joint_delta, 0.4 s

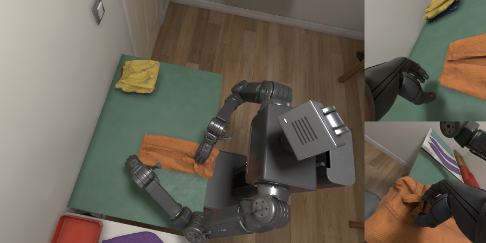R joints 9 33 -54 136 -146 74 172, 263 -7 57, 0 0 -100, 24 97 0, 38, tips 12 14 105, 17 65 105, 3 65 105, -11 65 103, -23 67 92. L joints 35 23 -34 90 -137 71 173, 574 105 81, 0 0 -100, -77 64 0, 31, tips 13 -18 105, 17 -61 105, 4 -61 105, -10 -61 103, -23 -63 92. Torso joints 736. Base. Camera 398 262 1155, 1 -36 -93, -98 -20 7

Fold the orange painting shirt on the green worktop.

R476504492461483451474501t500500500i501500501m500500500r500500500l500500500 L500500500500500500500501t500500500i500500500m500500500r500500500l500500500 B500500500
